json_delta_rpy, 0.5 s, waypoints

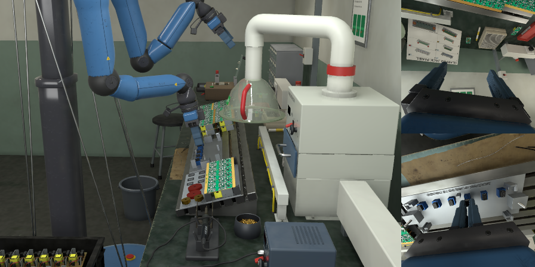R 385 17 91, 26 0 -97, 1 100 0, 9. L 502 323 428, 64 16 -75, -6 98 16, 94. Base. Camera 452 -1659 608, -3 96 -28, 100 4 0

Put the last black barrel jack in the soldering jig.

{"right": {"position": {"x": 4.2, "y": 0.1, "z": -15.6}, "grip": 0.06}, "left": {"position": {"x": 0.2, "y": 0.1, "z": -0.1}}, "base": {"forward": 0.1, "left": 0.1, "turn_left": 0.0}}
